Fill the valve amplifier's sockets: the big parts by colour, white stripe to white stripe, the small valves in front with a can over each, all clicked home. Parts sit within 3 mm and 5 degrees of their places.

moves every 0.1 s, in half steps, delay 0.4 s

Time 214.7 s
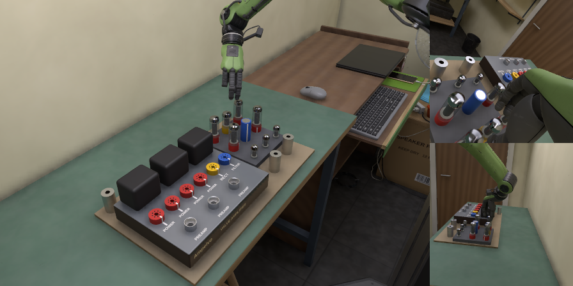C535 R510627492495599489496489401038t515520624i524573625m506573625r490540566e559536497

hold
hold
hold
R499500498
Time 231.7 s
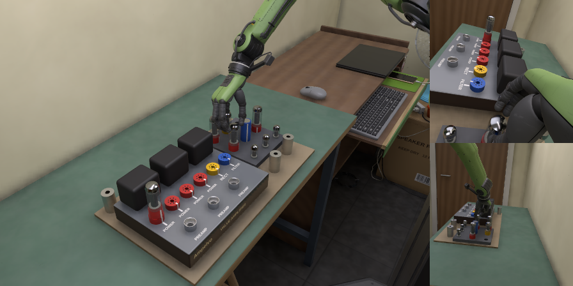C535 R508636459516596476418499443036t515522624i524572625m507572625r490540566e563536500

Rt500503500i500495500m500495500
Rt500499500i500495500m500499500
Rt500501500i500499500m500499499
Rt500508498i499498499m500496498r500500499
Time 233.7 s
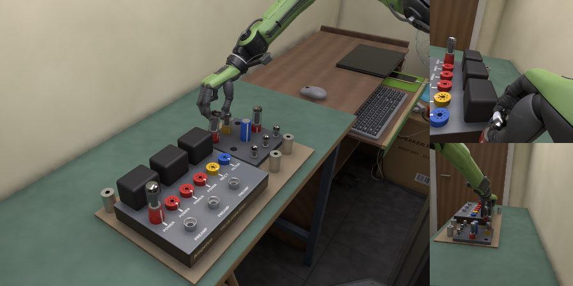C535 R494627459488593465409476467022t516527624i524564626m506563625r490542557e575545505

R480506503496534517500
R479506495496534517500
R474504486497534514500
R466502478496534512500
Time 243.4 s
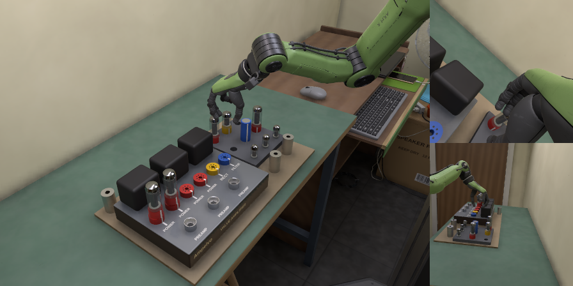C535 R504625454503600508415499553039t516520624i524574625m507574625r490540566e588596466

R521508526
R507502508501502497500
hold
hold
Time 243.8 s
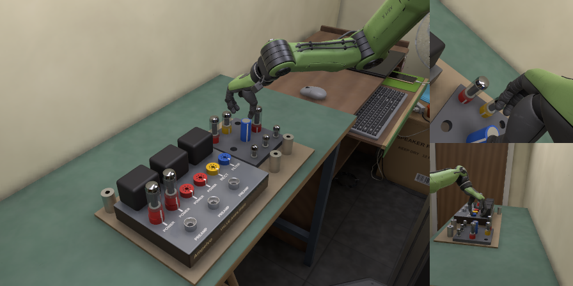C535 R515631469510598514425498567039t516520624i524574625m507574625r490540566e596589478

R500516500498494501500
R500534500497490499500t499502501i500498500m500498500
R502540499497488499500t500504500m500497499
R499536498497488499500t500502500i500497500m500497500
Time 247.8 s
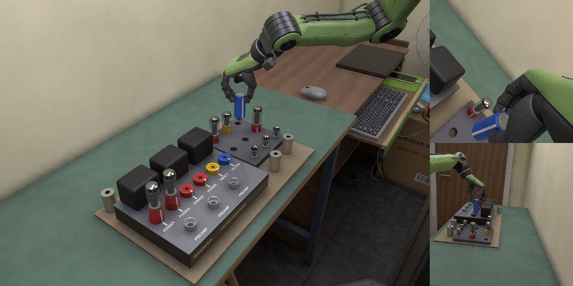C535 R511614459507599515408501540025t515527624i524566625m506566625r490542556e599569472

R476492426501468502500
R481496437501472502500
R488500451503476501500
R494502472
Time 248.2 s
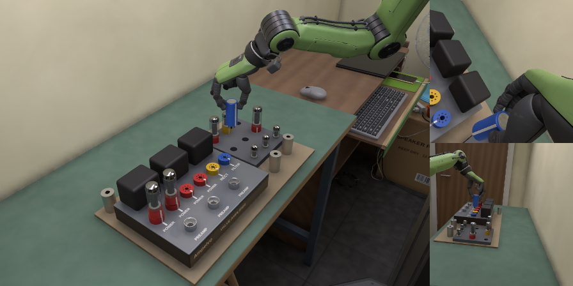C535 R505611444503599516401501517025t515527624i524566625m506566625r490542556e596575461

R498502490500496500500
hold
hold
R501518502497504499500
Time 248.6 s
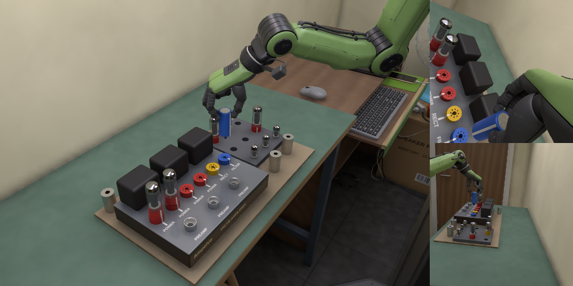C535 R501611432499599517400500497025t515527624i524566625m506566625r490542556e593579450

R501538502496506500500
R501548502496502500500
R501548502498498501500
R501540502500496500500
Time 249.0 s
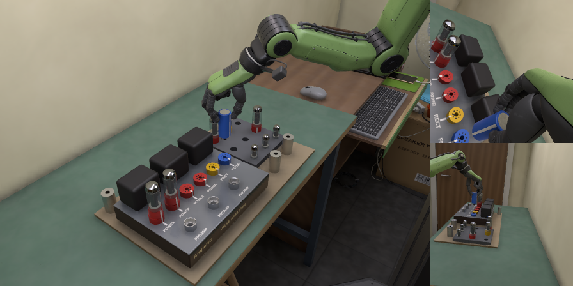C535 R501611432499599517400500497025t515527624i524566625m506566625r490542556e593580449

R500528500500496500500
R499518498
R500512500500498500500
R500510500
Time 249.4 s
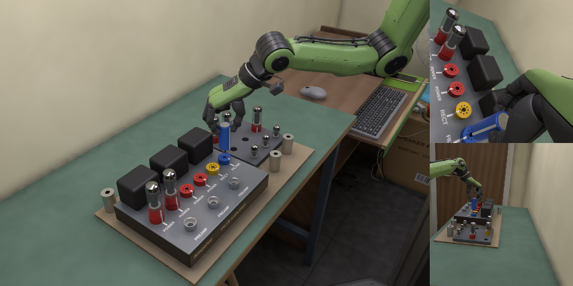C535 R501622432500599514400500498025t515527624i524566625m506566625r490542556e595580448

R500510500
R501514497498502501500
R501516497496504500500
hold
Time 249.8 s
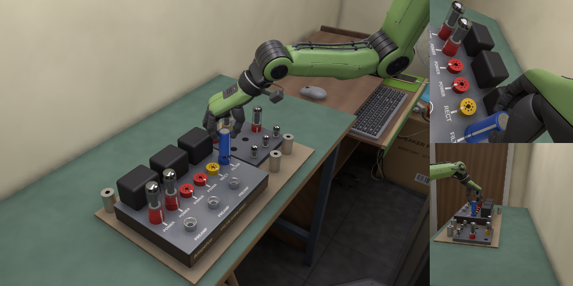C535 R501625432500599515400500496025t515527624i524566625m506566625r490542556e596580448

R500504500
Rt500513497i499494498m500494498r500501500
Rt500514496i499493498m500493497
Rt501519494i498490497m500490496
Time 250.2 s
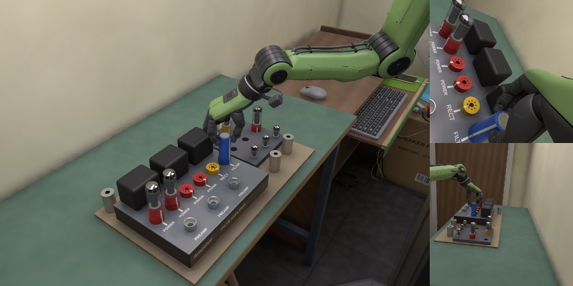C535 R501628432500599513400500498025t515527624i524566625m506566625r490542556e596581447

R502510499t503530489i498485495m500485494r500500501
R502518499t504533488i498484495m500484494
R503526501500498500500t504533487
R503530501r500500499
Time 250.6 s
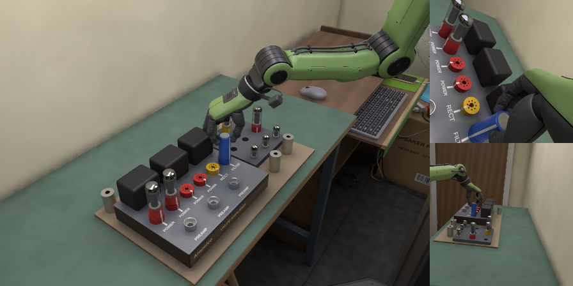C535 R501628432500599513400500498024t515527624i524565625m506566625r490543556e596581447

R503532501
R503530503500500496500
hold
hold
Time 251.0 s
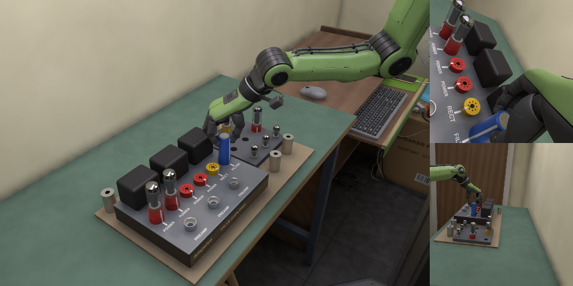C535 R501629431498599512400498497022t513527624i524564625m507565624r490543557e596581447

R504534505t506534486i497485495m498484494
R504536505500500496500t506535485m498483493
Ri497485494
hold
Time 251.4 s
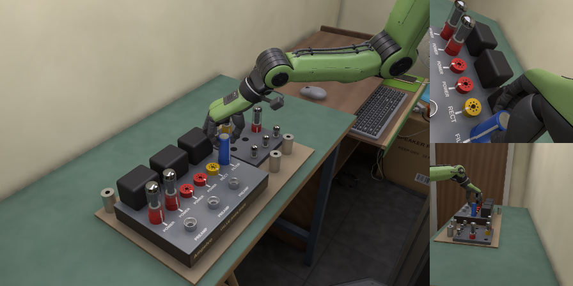C535 R501629431498599512400498496022t513528623i524564625m507566624r490543555e596581446

hold
R501526504
R501516504
R501502504500502496500
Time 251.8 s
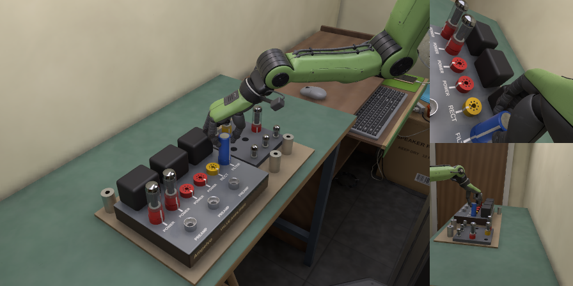C535 R501629431498599513400498496022t511528623i524562624m505565624r490543555e596581446

R501490502499504496500
R501474502499504498500t507534486i498485495
R500458500500504500500
R499444498501504502500
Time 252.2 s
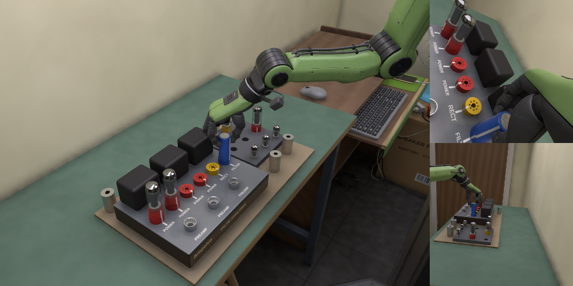C535 R501629431499599513400499496022t511528623i524563624m505566624r490543555e596581446

R504456499500504500500t505527491i497489497m500486495r500501500
R500476500t505524492i497490497m501488496
R496494501500502500500t505527490i497488496m500486495
R498500501t504530488i497485494m500484493
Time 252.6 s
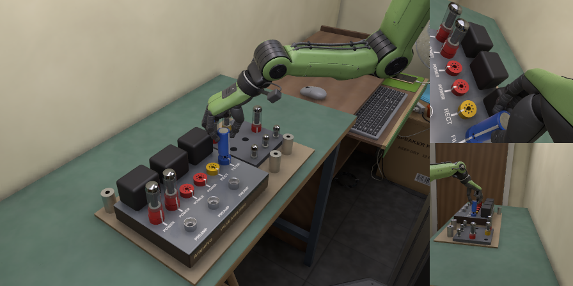C535 R501623431501599512400501499022t512528623i525563625m505566625r490543555e595581447

Rt504533486i497483494m500482492
R502496499t503530488i498485494m500484493
R500484500500502500500t503526491i498487496m500486495
R498468501500504500500t502523492i498489496m500487495
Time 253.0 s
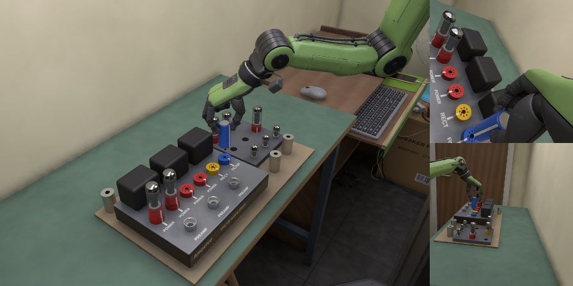C535 R501619431501599512400501501023t514528624i524565625m505567625r490544555e595580448

R499464503500504500500t502521493i498490497m500488496
R501468502500504500500t502519494i498491497m500489496
R503480501t501518495i498492498m500490497
Rt501517495
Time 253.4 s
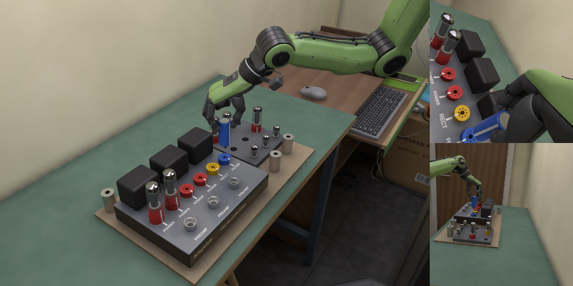C535 R501617431501599512400500502022t513528624i524564625m505567625r490544555e594580448

Rm500491497
Rt501511498i499495499m500493498
R500504500
R500520500i499496499m500494498
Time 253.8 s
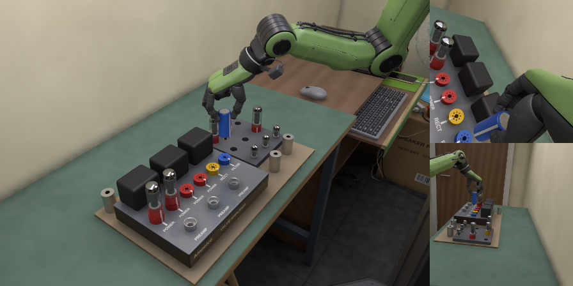C535 R501611432501599513400500505023t513528624i524565625m506567625r490544555e593580449

R500536500498498501500
R500546500500496500500
R500548500500494500500
R500540500t500511497
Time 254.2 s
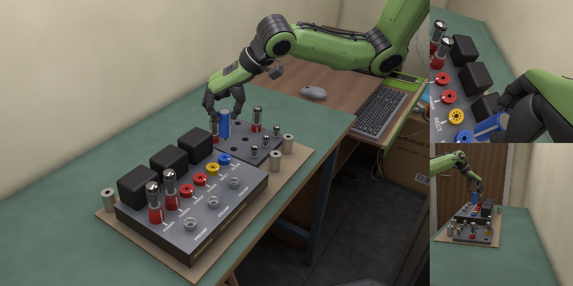C535 R501612432501599512400500505024t513527624i524565625m506567625r490544555e593579449

R500530500500498500500
R499518498500498500500
R499512498
R500510500
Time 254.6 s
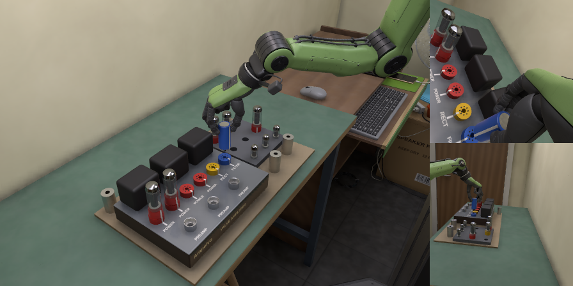C535 R501622432501599512400500502024t513527624i524565625m506567625r490544555e595580448

R500512500500498500500
R501514497
R501514497
R499510498498502501500
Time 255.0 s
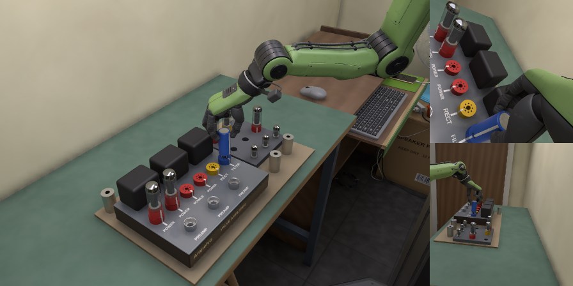C535 R501625432501599512400501500024t512527624i524565625m506567626r490544555e595580448

R500504500496504501500
R501504502496508500500t500512497m500493498
R501504502496508500500t501514496i499494498m500492497
Rt501516495m500491497
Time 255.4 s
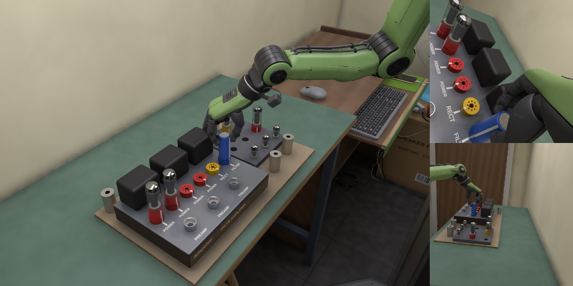C535 R501628432500599511400500500024t512527624i524565625m506567625r490544555e596581447

R500504500
hold
hold
R501512502t502525492i499490497m500487495r500499501
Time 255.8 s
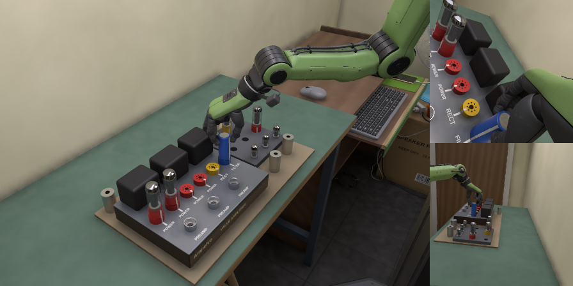C535 R501628431500600508400500504024t512527624i524564625m505566625r490544555e596580447

R503522501t504534486i498485495m500483493
R503530503499498498500t505535486m500482493
R503536503t505536485i497485495m500482493
R504536505t508535485i497484494
hold
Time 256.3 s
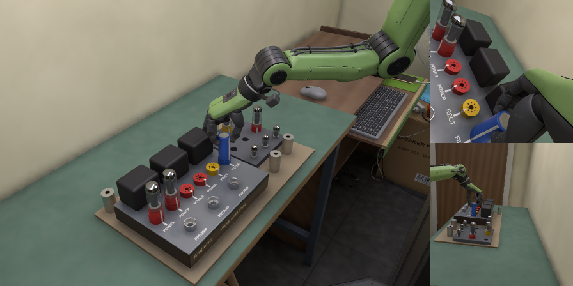C535 R500629431500600508400500504023t512528624i524564625m505566625r490544556e596580447

R502534506
hold
R501532504
R501520504
